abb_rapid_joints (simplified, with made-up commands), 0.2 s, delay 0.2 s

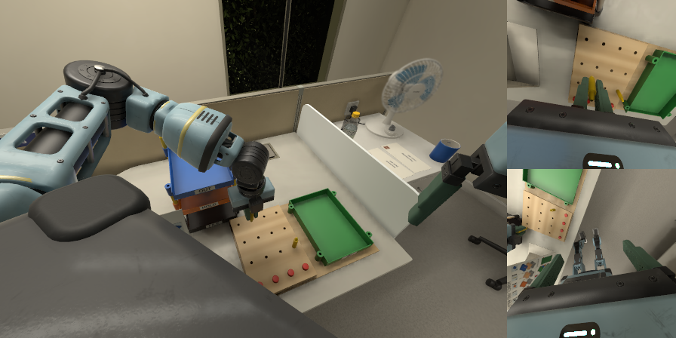R joints 113 29 -62 116 -69 115 -87, 347 -116 454, 0 0 -100, 0 -100 0, 110. L joints 116 46 -121 120 83 -67 -54, 394 217 167, 2 1 -100, 80 -61 0, 13. Torso joints 483. Base. Head 32 44. Camera 128 44 659, 61 38 -69, 53 -85 0
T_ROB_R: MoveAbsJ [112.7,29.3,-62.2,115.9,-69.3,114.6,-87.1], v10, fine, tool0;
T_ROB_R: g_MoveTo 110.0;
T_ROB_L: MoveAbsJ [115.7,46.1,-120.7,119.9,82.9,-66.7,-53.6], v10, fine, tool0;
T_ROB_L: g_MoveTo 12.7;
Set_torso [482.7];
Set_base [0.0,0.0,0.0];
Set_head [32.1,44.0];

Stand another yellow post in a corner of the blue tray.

T_ROB_R: MoveAbsJ [113.0,29.3,-62.1,115.9,-69.2,114.7,-86.9], v10, fine, tool0;
T_ROB_L: MoveAbsJ [125.6,62.4,-121.1,126.0,88.3,-74.3,-65.6], v400, fine, tool0;
T_ROB_L: g_MoveTo 0.0;
Set_torso [481.6];
